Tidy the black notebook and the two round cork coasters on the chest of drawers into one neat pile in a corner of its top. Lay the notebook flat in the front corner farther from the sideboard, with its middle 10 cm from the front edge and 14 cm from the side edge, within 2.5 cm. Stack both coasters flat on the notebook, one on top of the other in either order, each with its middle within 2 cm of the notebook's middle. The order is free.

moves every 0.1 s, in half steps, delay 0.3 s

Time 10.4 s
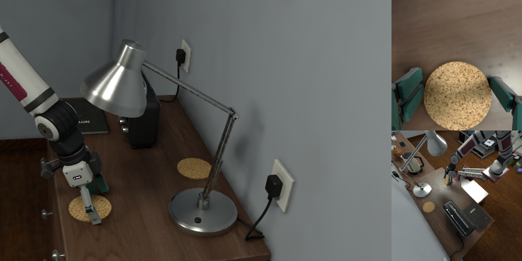C529 R468697497537593508512504401097e379585505

R493476496
R489466495
R488466497
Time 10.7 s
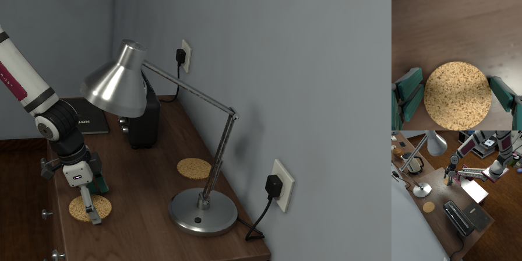C529 R468697497537593508512504401097e379585505

R492476498
hold
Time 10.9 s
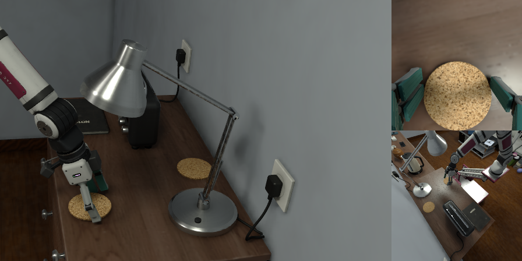C529 R467695497537593508512504401097e378584506

hold
hold
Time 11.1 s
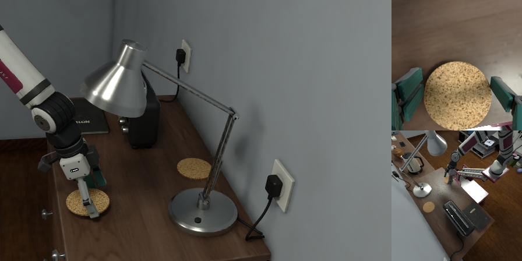C529 R466691497537593508511504401097e375582506

hold
R494494515502498500500
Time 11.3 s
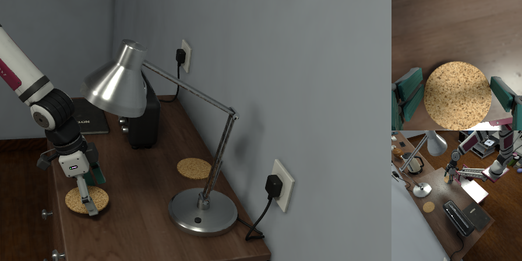C529 R466691497537593508511504401097e375581506

R489490536502494500500
R482486564500492500500
R477484585500490500500
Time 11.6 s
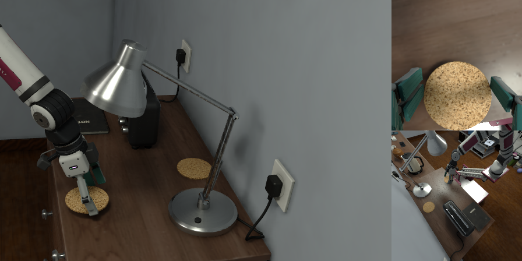C529 R466691497537593509512505401097e375581506

R474488597500488500500
R475492599500488500500
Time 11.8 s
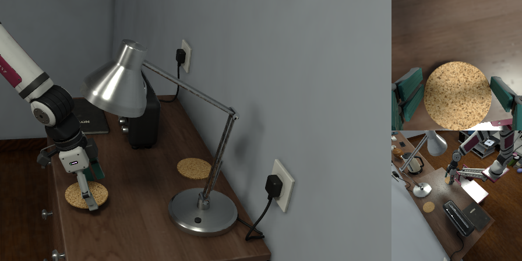C529 R465690502536593510514505401097e374581507

R473496600500488500500
R473496600500488500500
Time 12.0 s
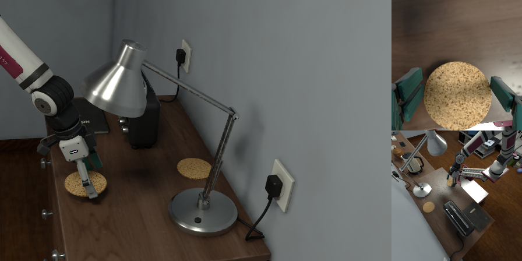C529 R462688512536593511518505402097e371579511

R473494600502488500500
R473496600502488500500
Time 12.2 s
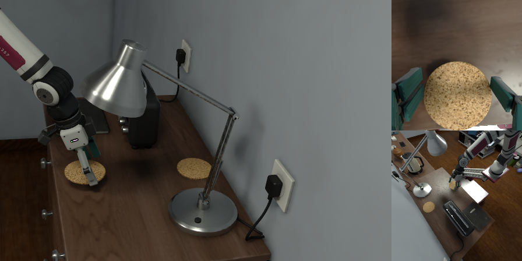C529 R460688524535593513523505403097e369578516

R474496599500488500500
R473496600500488500500
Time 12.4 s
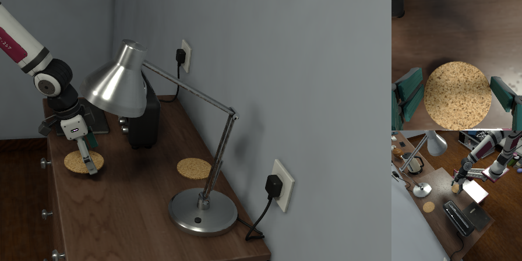C529 R457688535535593514527505404097e367577521

R473496600500486498500
R473496600500486498500
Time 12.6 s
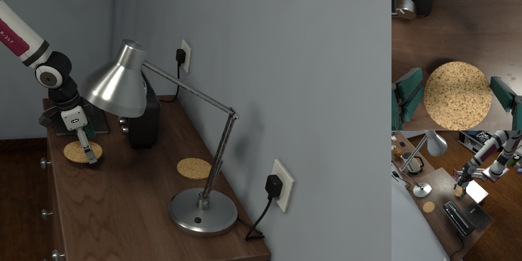C529 R454688546534593516531505405097e365577525

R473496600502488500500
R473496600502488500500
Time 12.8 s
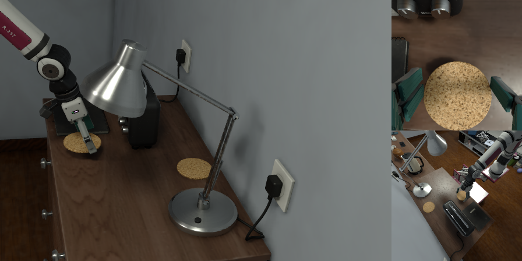C529 R451688557533593517536505407097e364577530

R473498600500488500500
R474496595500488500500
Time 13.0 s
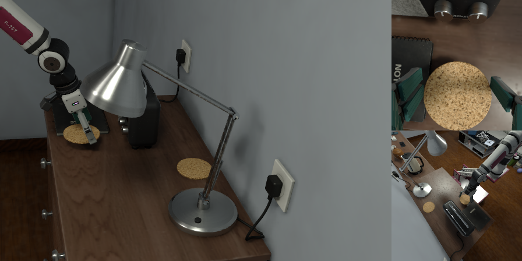C529 R449688569533593519541505409097e362578535

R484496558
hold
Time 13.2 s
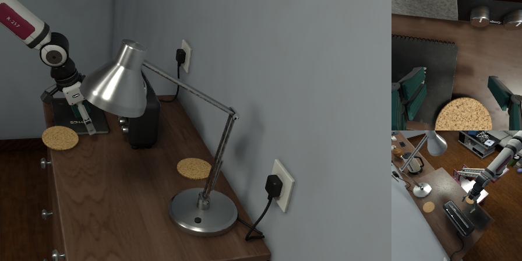C529 R446688580532593521545505411092e361579540

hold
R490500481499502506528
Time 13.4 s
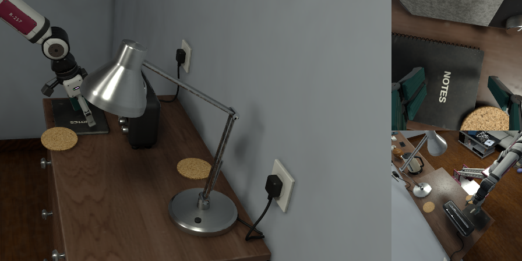C529 R444688590530593522548505413092e360581545

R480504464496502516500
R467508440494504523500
